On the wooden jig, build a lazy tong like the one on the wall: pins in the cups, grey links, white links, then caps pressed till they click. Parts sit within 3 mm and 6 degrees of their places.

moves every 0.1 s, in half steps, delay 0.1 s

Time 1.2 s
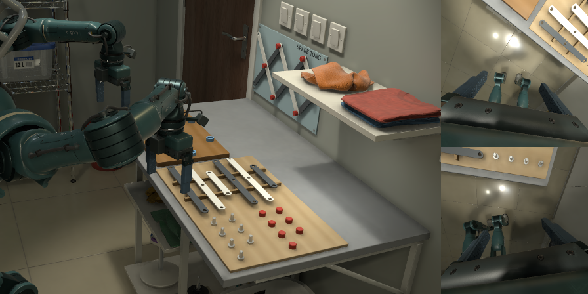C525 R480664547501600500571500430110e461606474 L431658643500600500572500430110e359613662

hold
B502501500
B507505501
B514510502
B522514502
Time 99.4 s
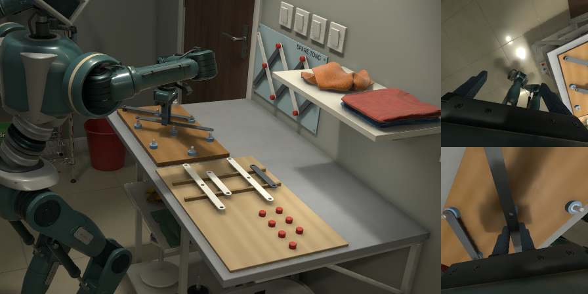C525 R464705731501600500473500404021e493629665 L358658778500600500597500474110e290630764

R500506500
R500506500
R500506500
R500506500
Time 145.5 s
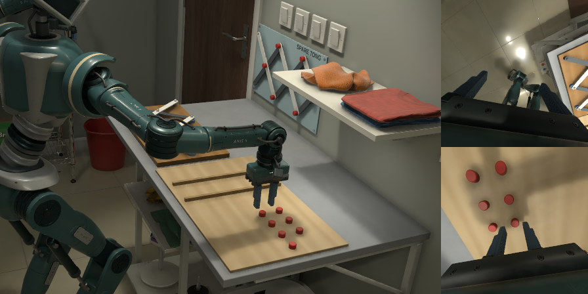C525 R544709600500600500409500458035e475648571 L358658779500600500597500474110e290630764

R500528500
R500516500
hold
hold
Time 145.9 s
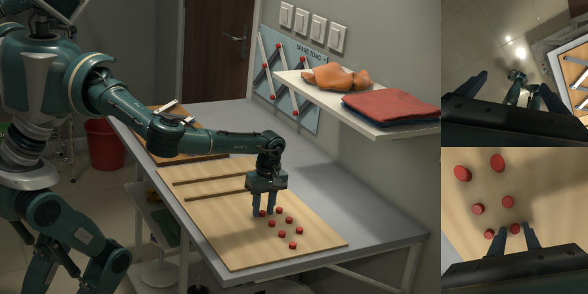C525 R544715600500600500409500458035e475648572 L358658778500600500597500474110e290630764

R498500500500500500465
hold
hold
hold
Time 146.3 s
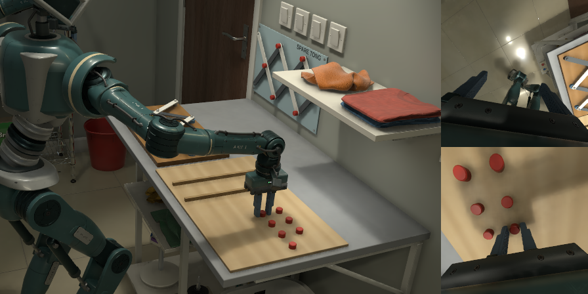C525 R544715600500600500409500458021e475648571 L358658778500600500597500474110e290630764

hold
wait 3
R501472502
R499444506500498500500
R483434527498490500500
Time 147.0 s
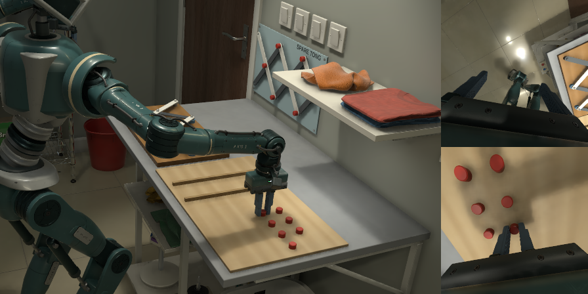C525 R544713601500600500409500458019e475648571 L358658778500600500597500474110e290630764

R469436552498482500500
R456458572500478500500e498506500
R449484582502476500500e503502503
R448496588501476502500e509496506
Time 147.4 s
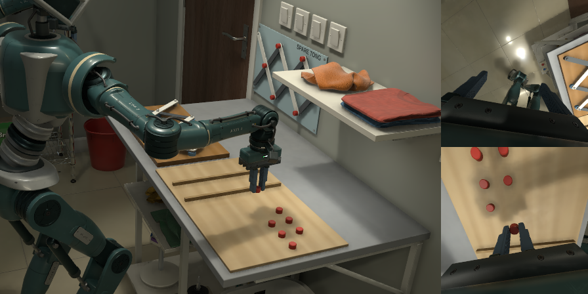C525 R537700611501600499415501448019e474648570 L358658779500600500597500474110e290630764

R445500590500476502500e519492515
R445500591500476500500e522486518
R445502590502478500500e524486520
R446500588502478500500
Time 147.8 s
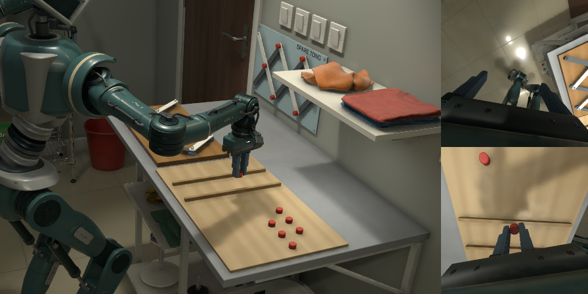C525 R525700631501600499426500433019e477646573 L358658779500600500597500474110e290630764

R445500590502476500500
R445500590500476502500
R448500588500478502500
R448500586502478500500
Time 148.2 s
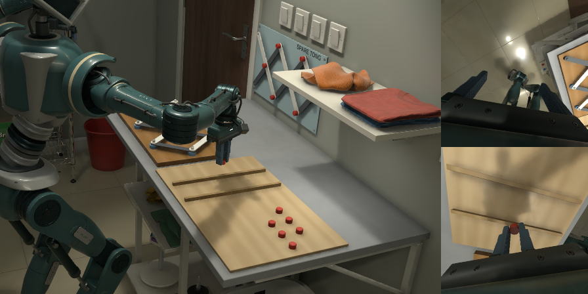C525 R513700651501600499439500421019e485641581 L358658778500600500597500474110e290630764

R448500588502476500500
R448500588502476500500
R448500588502478500500e537462585
R448502586500480500500e533464593
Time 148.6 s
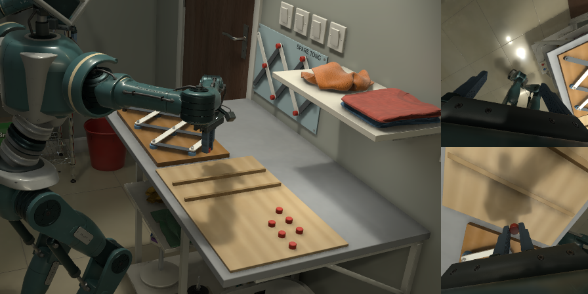C525 R501700670501600500454500411019e495634596 L358658778500600500597500474110e290630764

R454504579500484500500e526476589
R466512555e515490563
R480516532502496500500e507496537
R493512513
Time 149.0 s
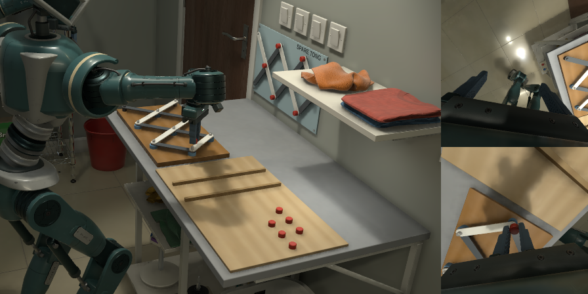C525 R491701687501600500465500406019e500628615 L358658779500600500597500474110e290630764

hold
hold
hold
hold
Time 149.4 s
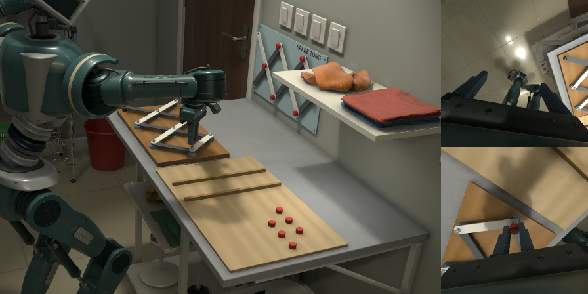C525 R490703689501600501466501406019e501628616 L358658778500600500597500474110e290630764

R500508500
R502518500
R502522500
R500518500
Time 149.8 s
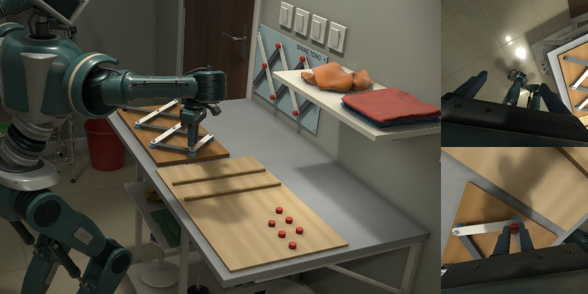C525 R490705689501600501466501406019e501629617 L358658779500600500597500474110e290630764

R500510500
hold
hold
R500506500
R500514500
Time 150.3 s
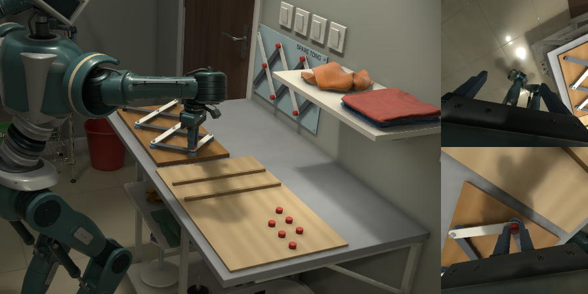C525 R490707689501600500466501406019e501629617 L358658778500600500597500474110e290630764

R500516500
R500522500
R500526498
R500528498
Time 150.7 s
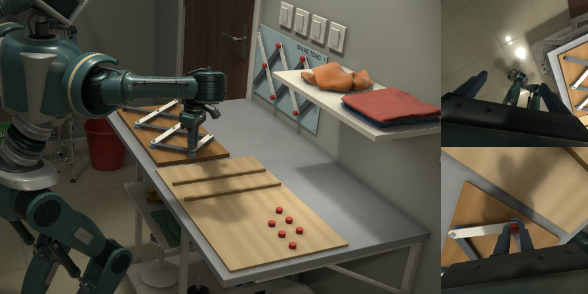C525 R490707689502600501466501406019e501630618 L358658778500600500597500474110e290630764

hold
R500522498
R500512498
R500502498
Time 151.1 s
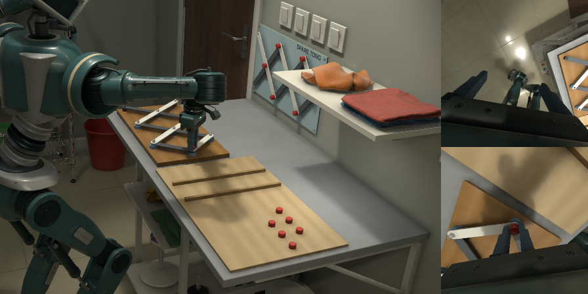C525 R490708689502600501466501406019e501630618 L358658778500600500597500474110e290630764

R500500498
hold
hold
hold
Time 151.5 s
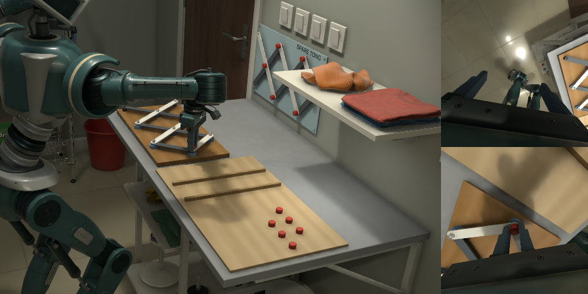C525 R490708689501600501466501406019e501630618 L358658779500600500597500474110e290630765

R500500500500500500510
hold
hold
hold
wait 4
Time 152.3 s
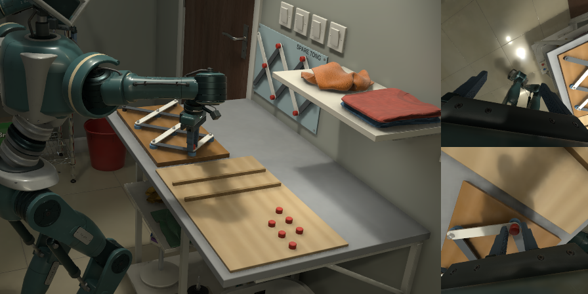C525 R490708689501600501466501406029e501630617 L358658778500600500597500474110e290630764

R500490500
R500474500
R500472500500500500471
R500484500
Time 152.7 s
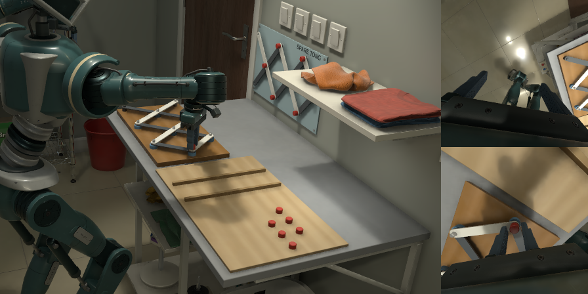C525 R490705689501600501466501406029e501629617 L358658779500600500597500474110e290630764

hold
hold
hold
hold
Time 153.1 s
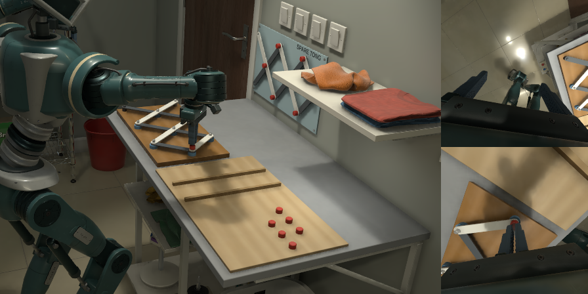C525 R490703689501600501466501406001e501629616 L358658779500600500597500474110e290630764

R500506500
R500514500
R500520500
R500522500
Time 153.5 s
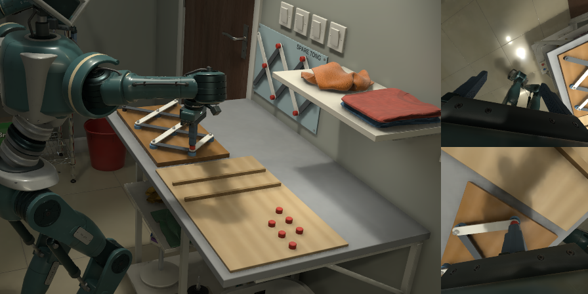C525 R490705689501600500466501406000e501629617 L358658778500600500597500474110e290630764

R500528500e502502509
R500532498
R502534499
hold
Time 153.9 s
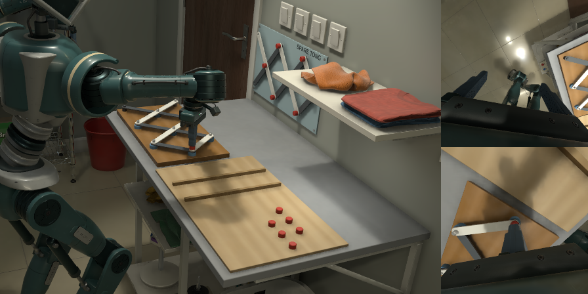C525 R490705689502600501466501406000e501629617 L358658778500600500597500474110e290630764

R502524499
R502504499
R502494499
hold
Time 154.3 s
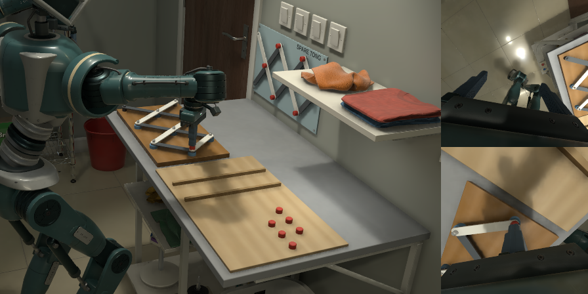C525 R490705689501600500466500406000e501629617 L358659778500600500597500474110e290630764

hold
hold
hold
R510488486500500500535
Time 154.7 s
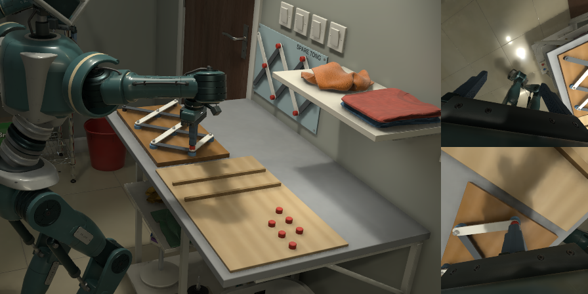C525 R490704689501600500466501406000e501629617 L358658779500600500597500474110e290630764

R524478469500502500500
R542484446500510500500
R556494429500520500500
R562500423500524500500
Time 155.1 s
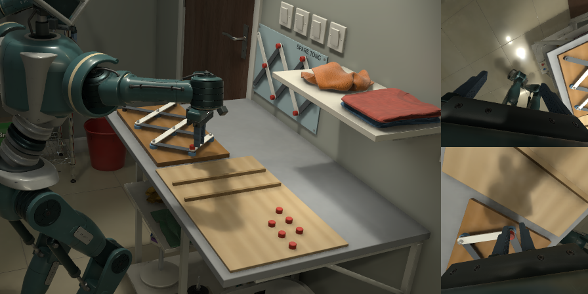C525 R497701680501600500461501408026e499630608 L358658779500600500597500474110e290630764

R565500421500524500500
R562500423498522500500
R562500423498522500500
R564500423500524500500
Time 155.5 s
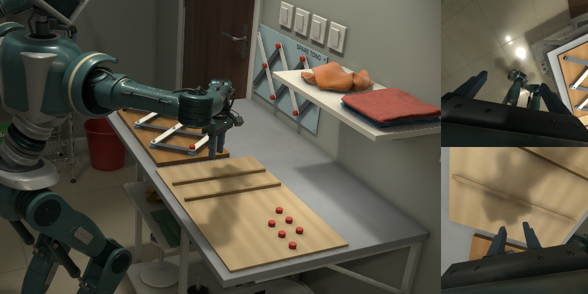C525 R511701662501600500445501417035e492636592 L358658778500600500597500474110e290630764

R565502421500524500500
R563502421498524500500
R562500423498522500500
R562500423500522500500e480516481
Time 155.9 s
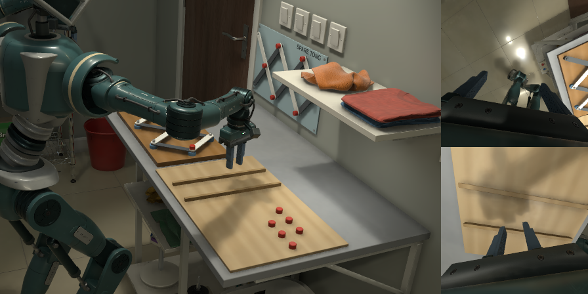C525 R526701644500600500430500428035e486640582 L358658778500600500597500474110e290630764

R562500423500524498500e483516486
R562500423499524498500e490510489
R565500421498524500500e496504499
R565502421498524500500
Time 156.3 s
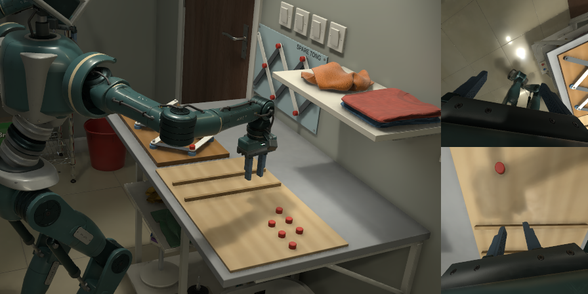C525 R540701627500600500418500442035e483643578 L358658778500600500597500474110e290630764

R564502423500522500500
R559510428500518500500
R553520437499516498500
R533528459499510498500
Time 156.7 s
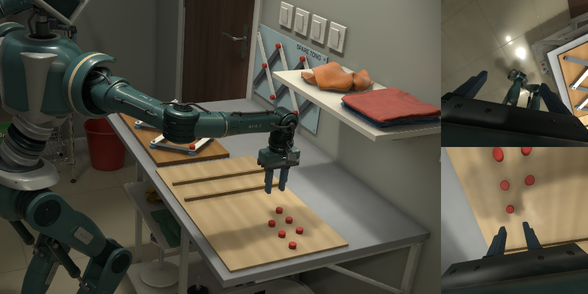C525 R553703610500600500410500456035e484641580 L358658778500600500597500474110e290630764

R514530483
R505520495
hold
R500500502
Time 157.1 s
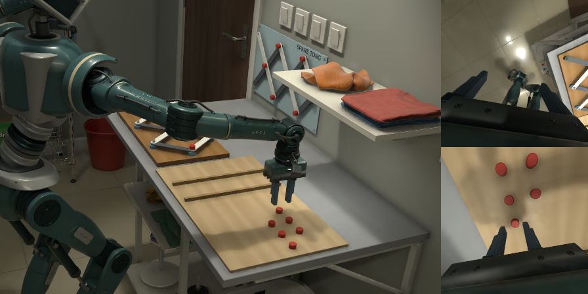C525 R557708606501600500409500459035e486640582 L358658779500600500597500474110e290630764

hold
hold
hold
R498516500
R498532501
